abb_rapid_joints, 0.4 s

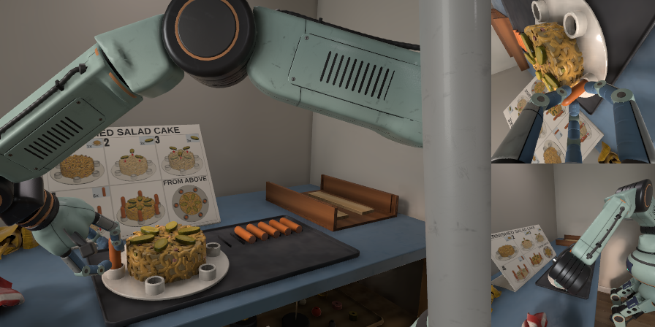R joints -56 61 61 -49 85 3, 434 383 77, 38 -65 -66, 40 76 -51, 25, tips 0 -12 150, 25 14 147, -17 12 147. Torso joints 270. Base. Camera -219 473 352, 85 -49 -19, -49 -87 1
MoveAbsJ [-56.0,60.6,61.3,-49.4,85.3,2.6], vmax, fine, tool0;
g_MoveTo 24.7;
Set_thumb [0.0,-12.2,149.9];
Set_index [24.7,14.5,147.0];
Set_middle [-16.5,11.5,147.2];
Set_torso [270.0];
Set_base [0.0,0.0,0.0];

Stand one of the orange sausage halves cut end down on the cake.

g_MoveTo 29.7;
Set_thumb [0.0,-15.6,149.3];
Set_index [27.7,16.5,147.0];
Set_middle [-19.7,13.7,147.4];
Set_base [-0.1,0.0,0.0];
